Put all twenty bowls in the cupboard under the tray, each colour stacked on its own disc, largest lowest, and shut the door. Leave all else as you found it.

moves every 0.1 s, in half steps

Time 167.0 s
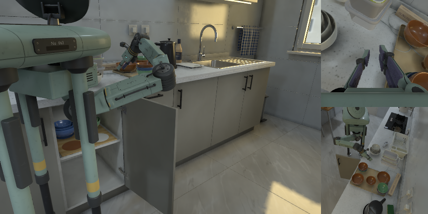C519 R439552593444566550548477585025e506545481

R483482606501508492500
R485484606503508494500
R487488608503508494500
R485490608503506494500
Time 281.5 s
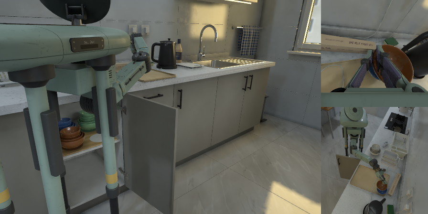C519 R452542681484549586588468534009e478539543

R534468409498488504500
R538480400496486504500
R537488398494486503500
R537496398496488502500
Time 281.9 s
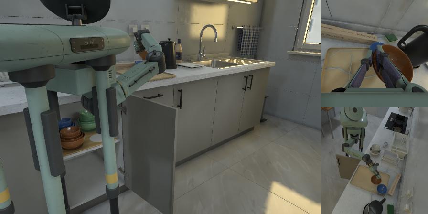C519 R460537660476550583586471542009e498537527

R539498396496488504500
R537502398496488504500
R539506396496488502500
R537508398498488502500
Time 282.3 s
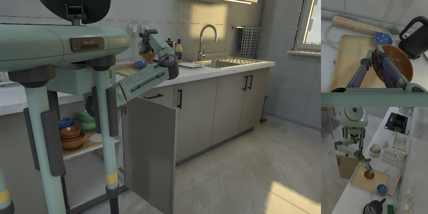C519 R468538638468550580583474549009e512540508

R537508398498488502500
R537510396498490500500
R536510401498490500500
R537512398498490500500
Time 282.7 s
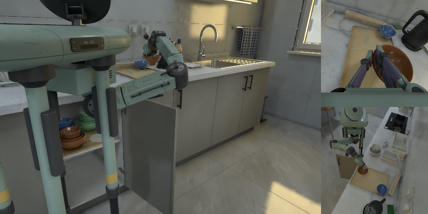C519 R476540616463551578580475555009e522547489

R539512396498490500500
R535512397498490500500
R535514397498490500500
R535514399498490500500
